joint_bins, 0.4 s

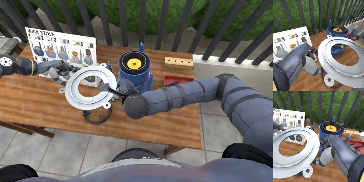R joints 54 21 -92 125 5 -91 131, 410 63 229, 19 53 -82, 94 -34 0, 33, tips 15 13 124, 14 80 125, 6 43 74, -10 40 66, -21 39 59. L joints 35 64 -45 94 109 -52 -11, 499 264 231, -26 -51 -82, -89 46 0, 32, tips 15 -14 124, 15 -79 125, 7 -44 74, -10 -40 66, -22 -39 60. Torso joints 782. Base. Head -5 60. Camera 117 -5 737, 50 -4 -87, -9 -100 0

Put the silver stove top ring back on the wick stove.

147 154 152 147 161 133 114 84 128 129 128 128 128 128 128 128 128 128 128 128 128 128 128 161 111 122 131 107 112 165 84 128 127 128 128 128 129 128 128 128 128 128 128 128 128 128 128 128 128 128 128 128
